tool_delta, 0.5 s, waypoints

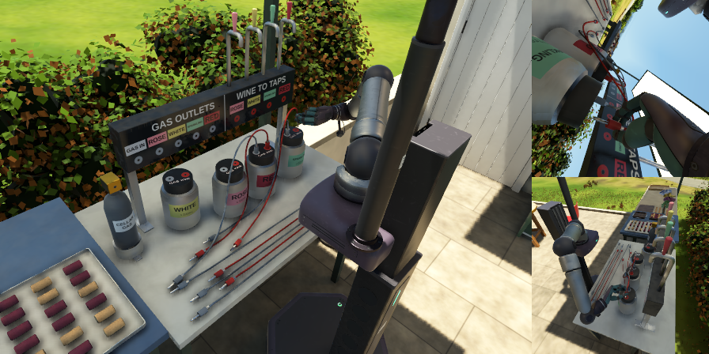R 176 721 1327, -94 7 34, -34 -11 -93, 10, tips 13 35 125, 25 59 126, 8 59 125, -10 42 56, -22 42 51. Base. Camera 993, 3 62 78, 100 -5 0

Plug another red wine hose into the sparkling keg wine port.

R513498501499498506490t506529488i497484494m498488494r500499501l500500500 B500500500
